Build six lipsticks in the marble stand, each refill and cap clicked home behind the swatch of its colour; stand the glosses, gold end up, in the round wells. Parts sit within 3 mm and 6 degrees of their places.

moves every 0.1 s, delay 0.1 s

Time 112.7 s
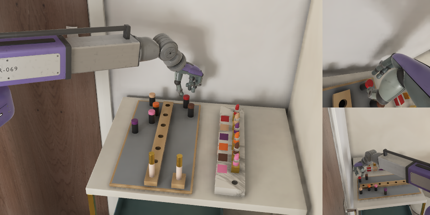C534 R523679550500600500580500561030t515525622i524570623m506570623r492531578l482532570e481626518

hold
R500503500t500504499i500499500m500497500
R499510500t500506499i500498500m500495500
R499515499t500506500
R499514499i500497500m500495500
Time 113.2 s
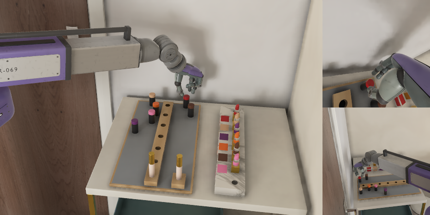C534 R524680550500600500580500561028t515526622i524570623m506569623r492531578l482532570e482627518

R500509499t500503500m500495500
Rt500504500i500498500m500495500
Rt500500499i500497500m500497500
R499499499m500501500
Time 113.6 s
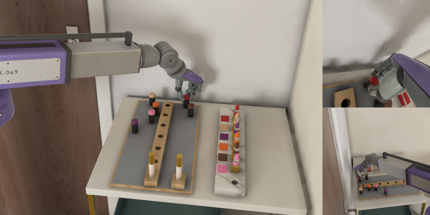C534 R524686550500600500580500561018t515531622i524566623m506563623r492531578l482532570e482631518

hold
Ri500497500
Rt500499501
Ri500497500
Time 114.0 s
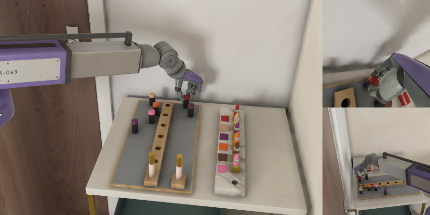C534 R524686550500600500580500561018t515530621i524564623m506563623r492531578l482532570e482631518

Rt500503500i499500500m500498499
Rt501509497i499497499m500495498r500500497l501500498
Rt501511496m500494498r500499496l502499496
R500497499t501510496i499495498m499494498r500499496
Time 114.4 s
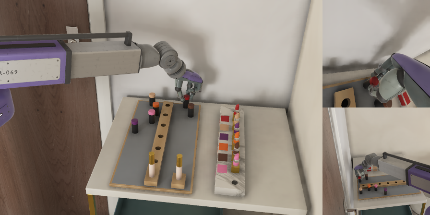C534 R524686550500600500580500561017t515531622i524563623m506562623r492531578l482532570e482631518

R500488499t501511496i499493498m499493497r500499496l502499496
R502476498t501513496i499492498m499492497r500499496l502499496
R508463494t501514495r500499496
R516457488t501515495m500492497r500499496l501499496
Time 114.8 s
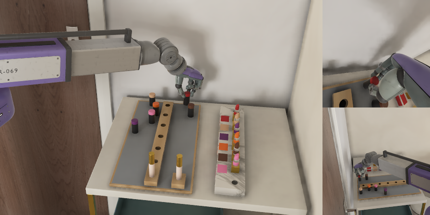C534 R524681550500600500580500561014t515532621i524562622m506561622r492530573l483531565e482627517

R528458480i498492498r500499496l501500496
R539464474t502517494i498491498m500491497r500499496
R547477469r500499496l500500498
R551489466t502520492i499489497m500489495r500499496l500500498
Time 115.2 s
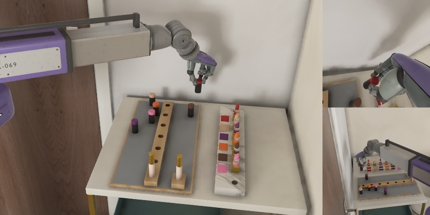C534 R535665542500600500580500561014t515532621i523562622m506561622r492529569l484530560e492613511

R550498466t502521492
R547502468i498489497r499500497l500501499
R537505474m499489495l500501499
R527506481
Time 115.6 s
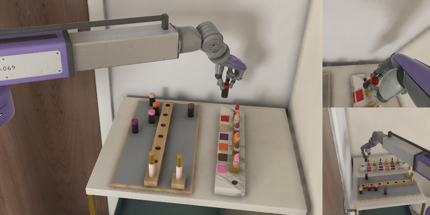C534 R556663529500600500579500561013t515532621i524561622m507560622r492528566l483530557e512611501

R513504490t502521491r500501498
R504501496
hold
hold
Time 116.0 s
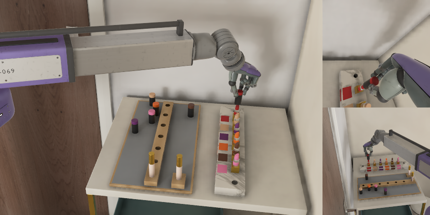C534 R564665524500600500580500561013t515533621i523561623m506561622r492529564l483531556e519613496

hold
hold
R499498500
hold
R498498500
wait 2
